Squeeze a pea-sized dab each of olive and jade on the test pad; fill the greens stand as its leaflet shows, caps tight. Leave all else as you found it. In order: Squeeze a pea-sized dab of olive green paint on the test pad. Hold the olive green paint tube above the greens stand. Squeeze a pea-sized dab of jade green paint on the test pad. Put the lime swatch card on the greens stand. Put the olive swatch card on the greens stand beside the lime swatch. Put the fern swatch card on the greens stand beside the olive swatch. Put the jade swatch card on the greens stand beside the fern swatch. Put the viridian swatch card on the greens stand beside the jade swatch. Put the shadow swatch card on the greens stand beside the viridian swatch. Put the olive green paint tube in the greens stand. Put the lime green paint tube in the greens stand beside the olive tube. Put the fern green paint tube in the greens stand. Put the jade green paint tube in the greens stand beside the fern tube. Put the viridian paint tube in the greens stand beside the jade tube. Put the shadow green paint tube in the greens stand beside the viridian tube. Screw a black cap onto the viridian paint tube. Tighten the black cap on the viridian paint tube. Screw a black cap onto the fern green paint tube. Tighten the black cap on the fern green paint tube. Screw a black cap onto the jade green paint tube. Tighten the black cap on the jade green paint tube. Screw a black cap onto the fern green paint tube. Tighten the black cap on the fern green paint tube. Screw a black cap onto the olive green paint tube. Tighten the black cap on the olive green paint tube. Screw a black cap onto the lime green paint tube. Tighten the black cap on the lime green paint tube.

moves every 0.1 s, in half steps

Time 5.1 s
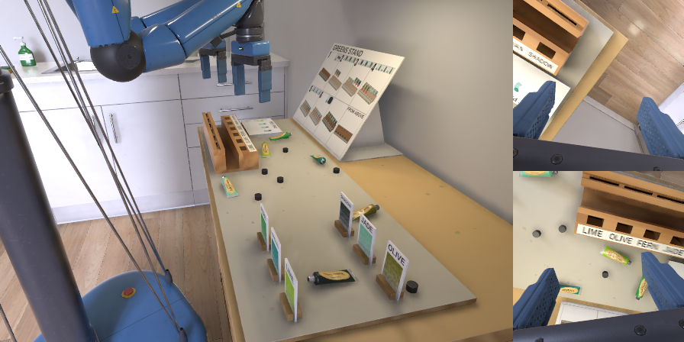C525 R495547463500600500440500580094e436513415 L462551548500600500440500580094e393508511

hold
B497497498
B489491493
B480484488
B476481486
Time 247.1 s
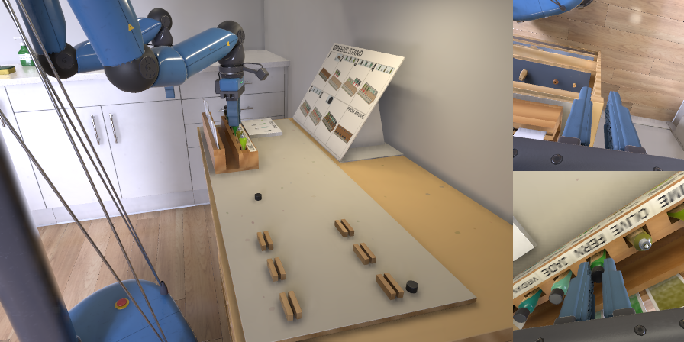C525 R482571486500600500485500401015e440519418 L424562540501600499478501597019e368523487

R500498500500504500500
R500498500500524500500
R500500500500552500500
R500500500500582500500
R500500500500606500500
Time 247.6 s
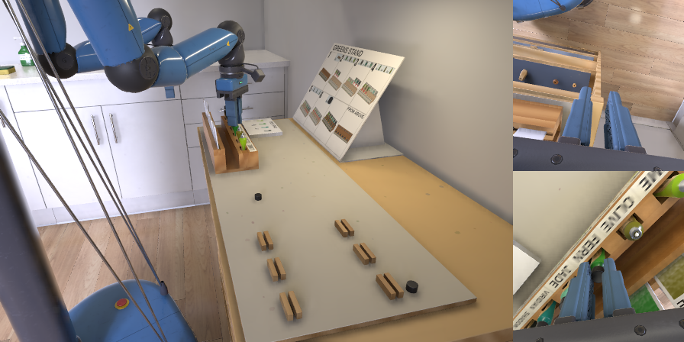C525 R482571486500600500458500409015e440519418 L424562540501600499478501597019e368523487

R500500500500616500500
R500500500500616500500
R500500500500618500500
R500500500500618500500
R499500501500618500500
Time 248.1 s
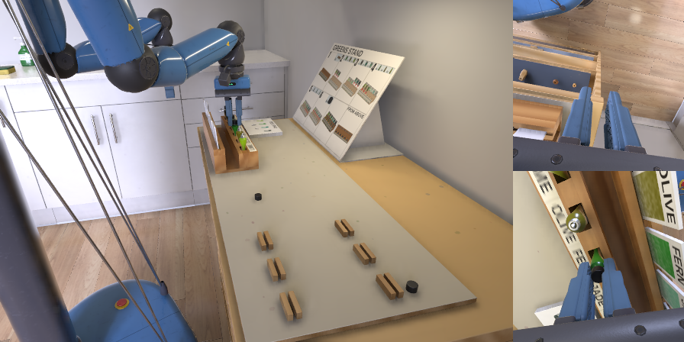C525 R482571486500600500400500507015e440519418 L424562540501600499478501597019e368523487

R499498501500618500500
R500498500500618500500
R500500500501618501500
R499500499501618501500
R499500499500618500500
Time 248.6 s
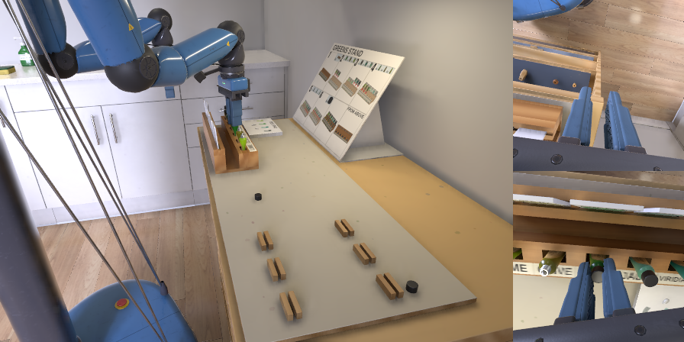C525 R482571486500600500462500593015e440519418 L425562540501600499478501597019e368523487

R500500500500618500500
R500500500500618500500
R500500500500616500500
R500500500501616501500
R500500500501618501500
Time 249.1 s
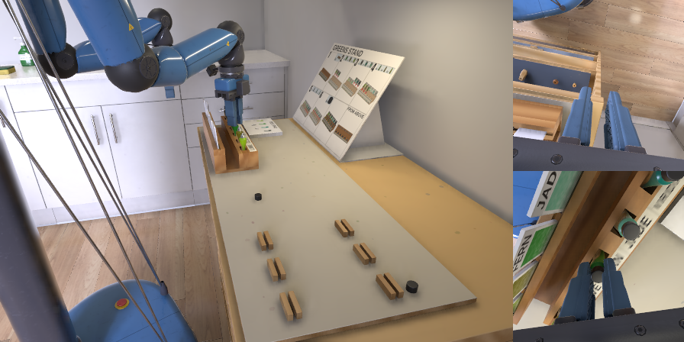C525 R482571486500600500566500575015e440519418 L424562540501600499478501597019e368523487

R500500500500620500500
R500500500500620500500
R500500500500614500500
R500500500500590500500
R499500499500562500500
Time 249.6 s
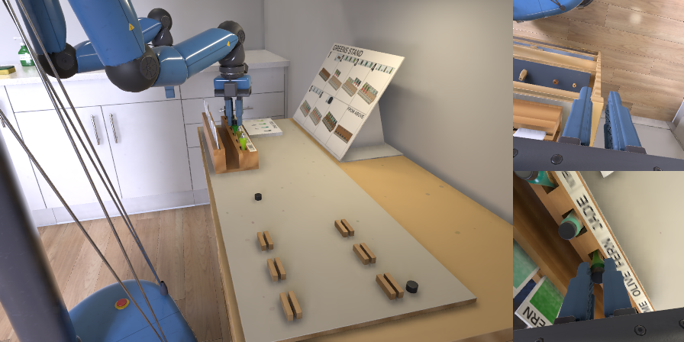C525 R482571486500600500599500488016e440519418 L424562540501600499478501597019e368523487

R499500499500532500500
R500500500500510500500
hold
hold
R500500500500500500514
R500500500500502500510
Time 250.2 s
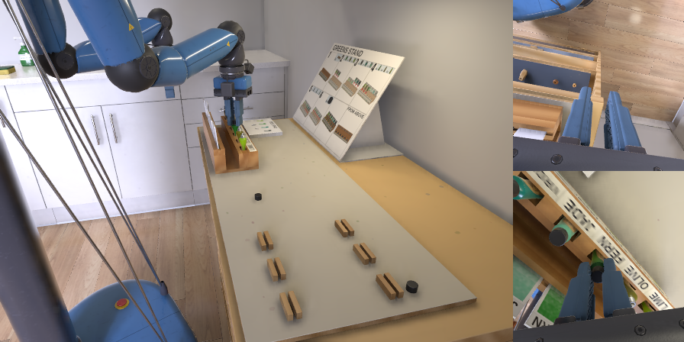C525 R482571486500600500595500468015e440519418 L424562540501600499478501597019e368523487

hold
R500500500500500500500
hold
hold
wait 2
R499492499
